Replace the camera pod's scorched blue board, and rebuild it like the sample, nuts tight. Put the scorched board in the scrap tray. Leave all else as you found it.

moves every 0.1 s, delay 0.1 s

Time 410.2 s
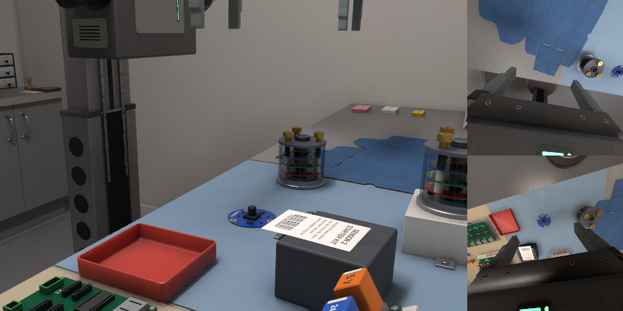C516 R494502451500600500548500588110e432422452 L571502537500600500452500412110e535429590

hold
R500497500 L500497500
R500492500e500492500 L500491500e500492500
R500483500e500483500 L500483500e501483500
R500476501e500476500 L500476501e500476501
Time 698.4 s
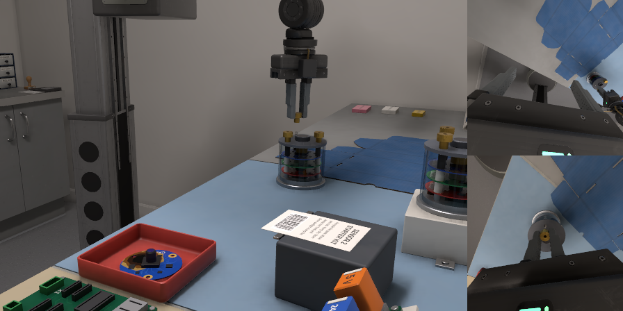C516 R535547493500600500593500537018e503443454 L590477583500600500482500402110e540404623

hold
R500500500500499500500
R500502501500497500500
R500504500500495500500
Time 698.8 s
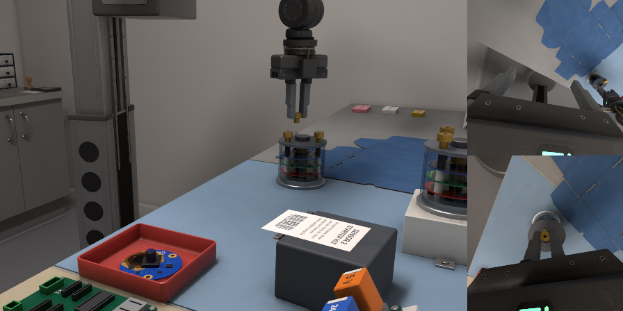C516 R535547493500600500593500537018e503443454 L590477583500600500482500402110e540404623

R500505500500493500500
R500505500500492500500
R500506500500492500500
R500506500500492500500
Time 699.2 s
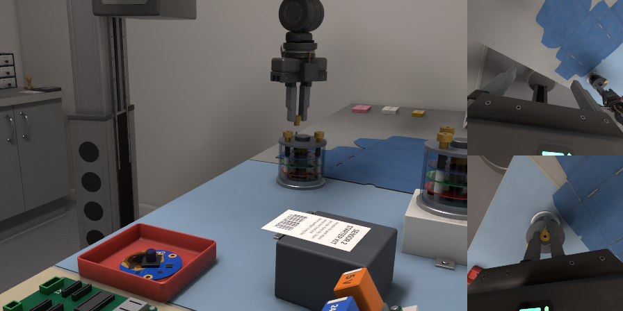C516 R535549493500600500589500545018e503444454 L590477583500600500482500402110e540404623

R500506500500494500500
R500506500500496500500
R500506500
R500505500
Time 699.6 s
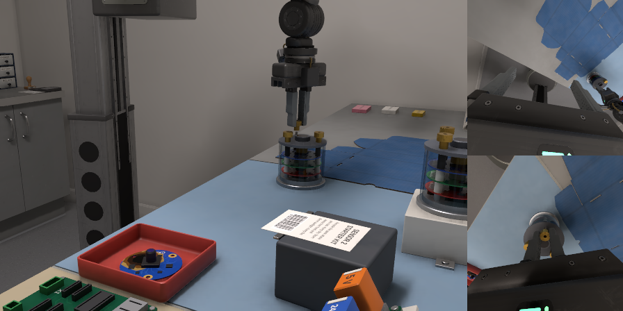C516 R535552493500600500585500553018e504446455 L590477583500600500482500402110e540404623

R500505500
R500505501
hold
hold
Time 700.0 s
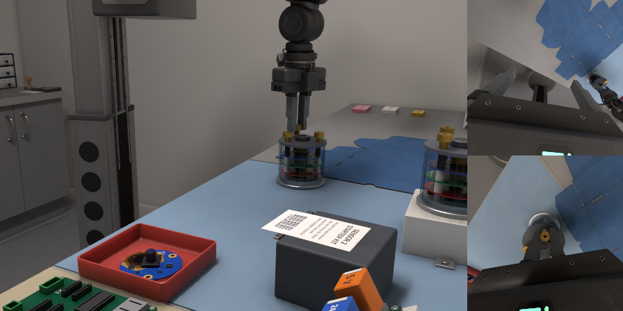C516 R535554493500600500585500553018e504448455 L590477583500600500482500402110e540404623

R500500500
hold
R500500500500502500500
R500500500500512500500
R500500500500525500500
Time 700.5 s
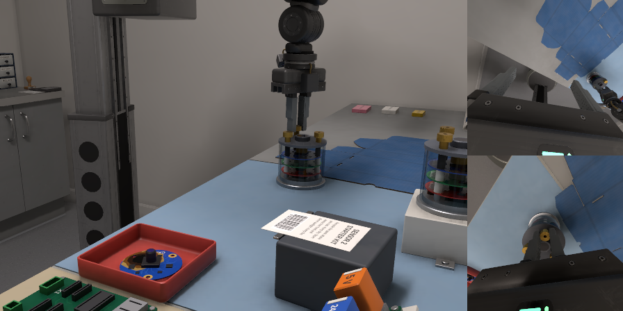C516 R535554493500600500585500552018e504448455 L590477583500600500482500402110e540404623

R500500500500541500500
R500500500500554500500
R500500500500560500500e498507498
R500500500500562500500
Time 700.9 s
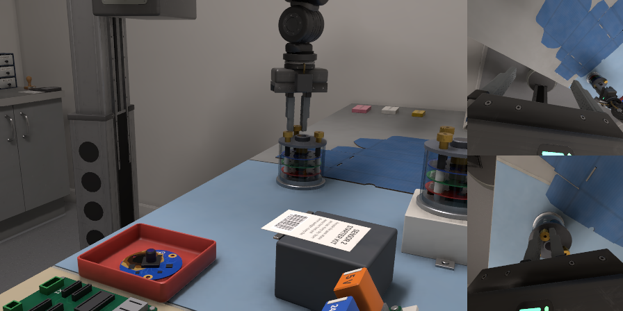C516 R535554493500600500600500502018e503450454 L590477583500600500482500402110e540404623

R500500500500562500500
R500500500500562500500
R500500500500562500500
R500500500500563500500e498507499
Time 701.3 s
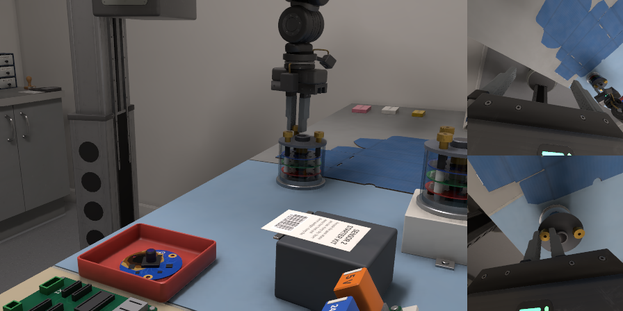C516 R535554493500600500566500425018e501454452 L590477583500600500482500402110e540404622

R499500500500562500500
R499500500500563500500
R500500501500562500500
R500500500500562500500e499507500
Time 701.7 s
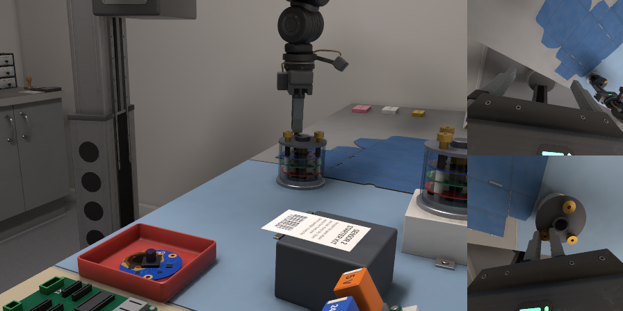C516 R535554493500600500484500401018e500457451 L590477583500600500482500402110e540404623

R500500500500562500500
R500500500500562500500
R500500500500562500500e498506499
R500500500500563500500
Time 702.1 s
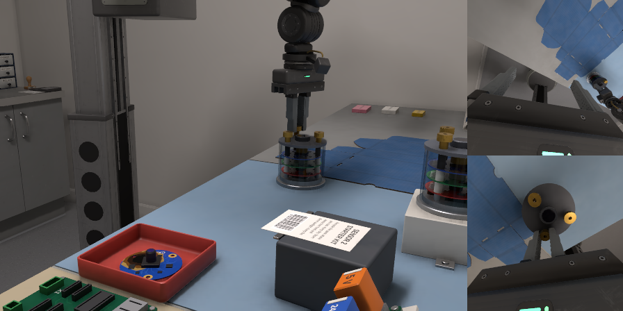C516 R535554493500600500414500449018e499460451 L590477583500600500482500402110e540404622

R500500500500563500500e501500501
R500500500500562500500e502496501
R500500500500562500500
R500500500500563500500
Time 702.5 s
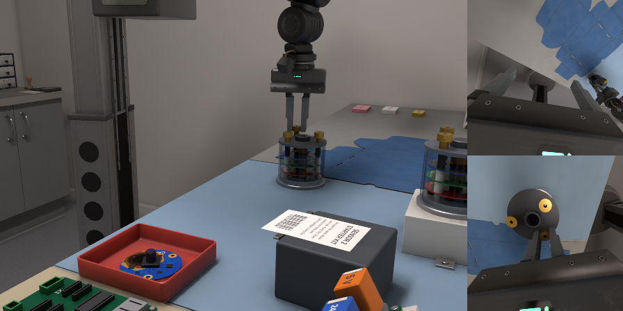C516 R535554493500600500406500534018e499460451 L590476583500600500482500402110e540404622

R500500500501563500500e500499500
R500500500501562500500
R500500500500562500500e500500500
R500500500500558500500
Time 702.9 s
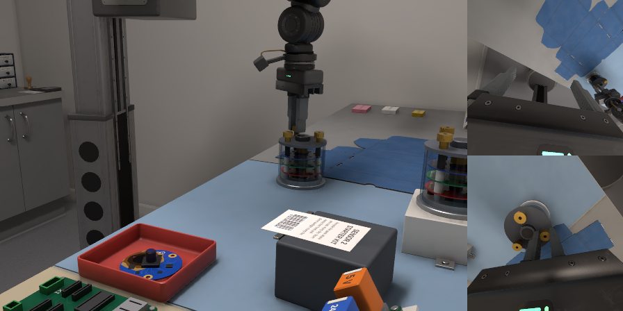C516 R535554493500600500467500594018e499461451 L590477583500600500482500402110e540404622

R500500500500538500500
R500500500500515500500
hold
hold
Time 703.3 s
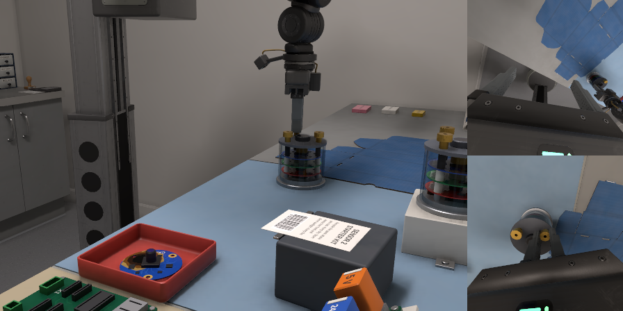C516 R535554493500600500522500598018e498462451 L590477583500600500482500402110e540404622

R500499500500495500510
R500497500500486500508
R500497500500466500500
R499498501500448500500e503491501
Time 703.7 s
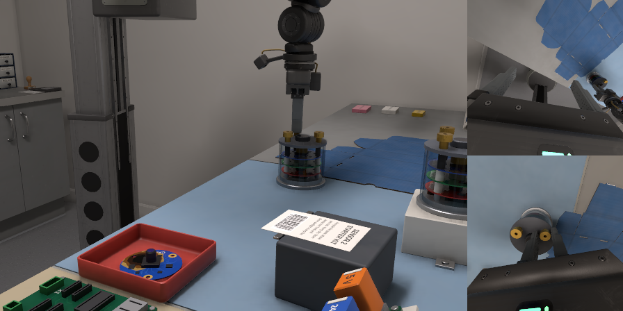C516 R535554493500600500514500599028e498462451 L590477583500600500482500402110e540404622

R499500501500438500500
R500499500500437500500
R500500500500436500500
R500500500500436500500e503492502
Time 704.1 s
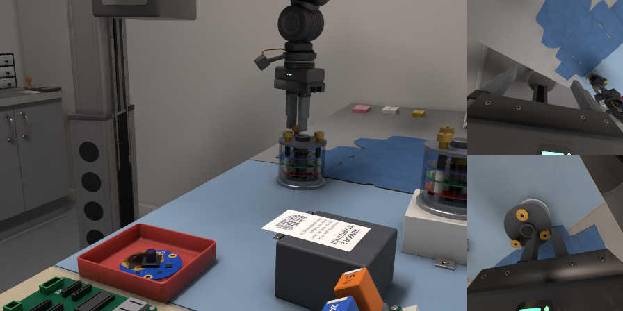C516 R535553493500600500439500579026e499459451 L590477583500600500482500402110e540404622

R500500500500436500500
R500499500500437500500
R499500501500437500500e504491502
R500499500500437500500
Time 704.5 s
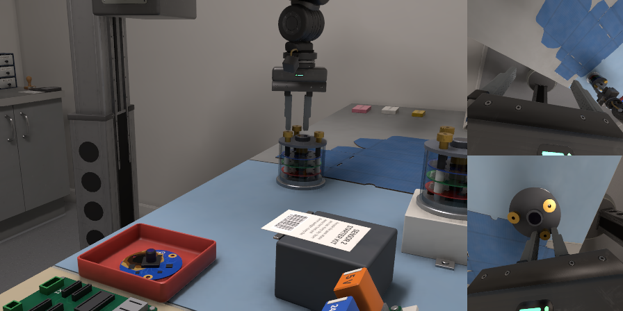C516 R535554493500600500400500501026e500456452 L590477583500600500482500402110e541404623

R500500500500436500500
R500499500500436500500
R499500500500436499500e503490503 Le501500500
R500500500500437499500
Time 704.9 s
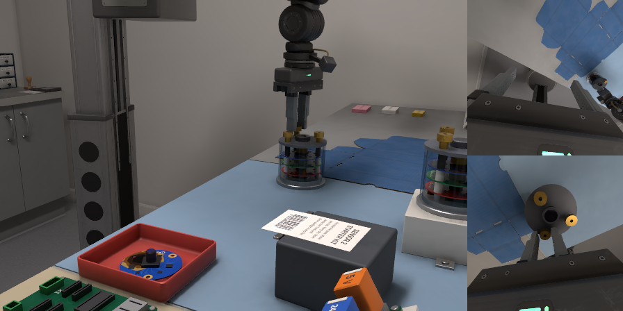C516 R535554493500600500437500422026e502453453 L590477583500600500482500402110e540405622

R500500500500436500500
R500500501500437500500
R500500500500436500500
R500500500500436500500e502498502
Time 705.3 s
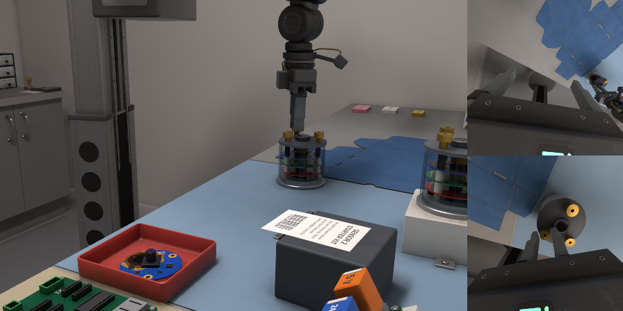C516 R535554493500600500520500402026e503450454 L590477583500600500482500402110e540405622

R500499500500436500500
R500499500500436500500
R500500500500436500500e500502499
R499501500500436500500
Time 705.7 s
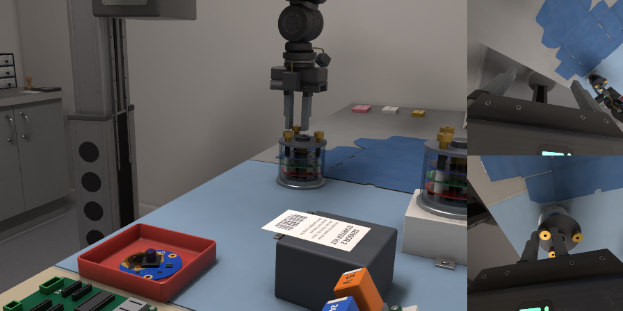C516 R535553493500600500590500455026e504448454 L590477583500600500482500402110e540404622

R499502500500437500500
R500500500500441500500
R500501500500461500500
R500500501500484500500
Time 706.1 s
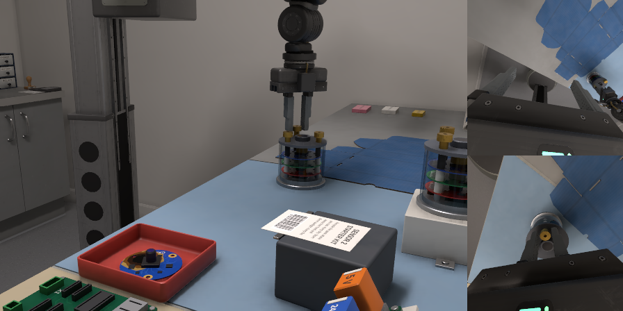C516 R535554493500600500591500541026e504447455 L590477582500600500482500402110e540405622

hold
hold
R500500500500500500488
hold
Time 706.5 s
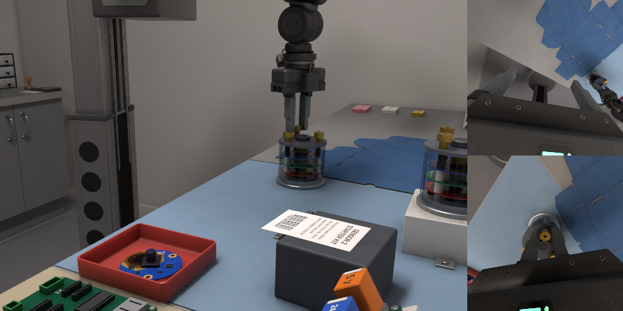C516 R535554493500600500585500553026e504447455 L590477583500600500482500402110e540405622

hold
hold
R500500500500502500500
R500500500500512500495
R500500500500525500500
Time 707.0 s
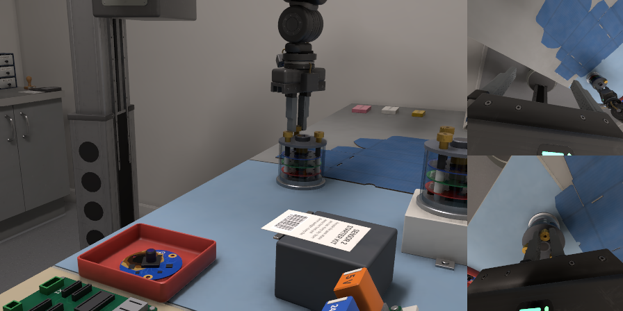C516 R535554493500600500585500553018e504447455 L590477583500600500482500402110e540405622

R500500500500541500500
R500500500500554500500e497506497
R500500500500560500500
R500500500500562500500
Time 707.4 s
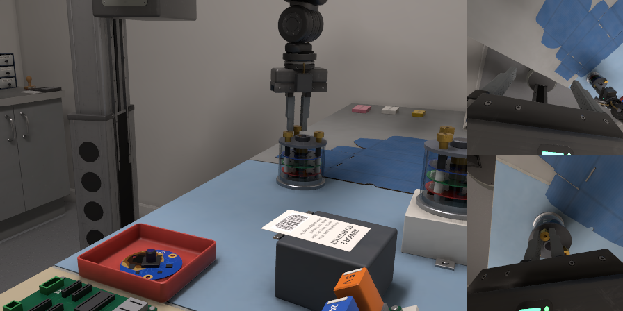C516 R535554493500600500600500502018e503449454 L590477583500600500482500402110e540404622

R499500500500563500500
R499500500500562500500e497506497
R499500500500562500500 Le498498500
R499500500500563500500
